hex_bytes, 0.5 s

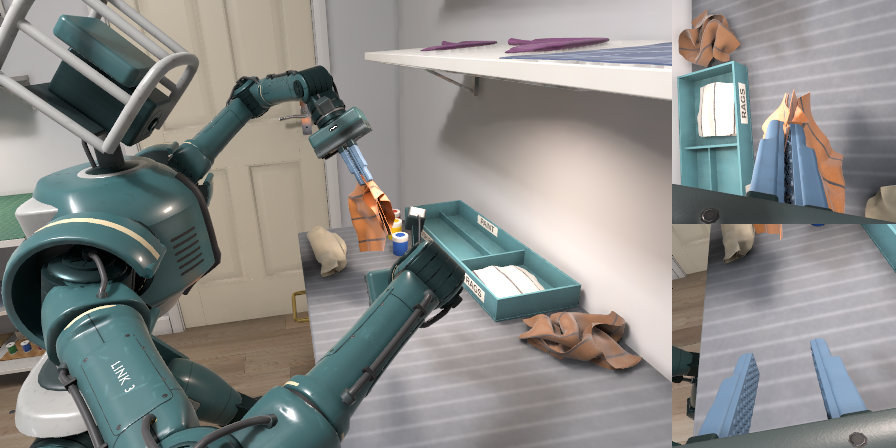R 69 365 585, -8 58 81, 99 -4 13, 41. L 36 240 790, 41 81 -42, -85 50 13, 3. Base. Camera 498, -3 39 92, 100 7 0

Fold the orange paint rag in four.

82E7B885E83B82C850A1A8048537DD74D92B9E7F5C800800800
